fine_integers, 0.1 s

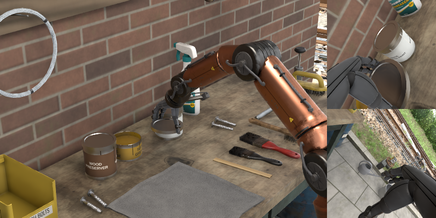R 551 106 143, 0 0 -100, 100 0 0, 81, tips 13 -10 103, 18 89 104, 3 90 105, -11 90 102. L 181 798 98, -3 3 -100, -30 -95 -2, 81, tips 12 19 98, 18 -95 101, 3 -96 102, -10 -93 101. Camera -1035 -236 874, 69 60 -41, 65 -76 -2
55137,10573,14341,22225,22203,10,8060,1251,-1033,10330,1776,8897,10428,329,8962,10528,-1056,8989,10218,18103,79793,9842,-30763,4754,585,8060,1226,1910,9830,1794,-9508,10074,319,-9581,10224,-1047,-9254,10102

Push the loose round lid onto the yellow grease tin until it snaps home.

55142,10594,14334,22227,22197,6,8060,1251,-1032,10330,1776,8897,10428,329,8961,10529,-1056,8988,10219,15008,83120,9893,-30991,3141,610,8060,1117,1882,9835,1788,-8906,10356,318,-9331,10231,-1041,-8868,10200
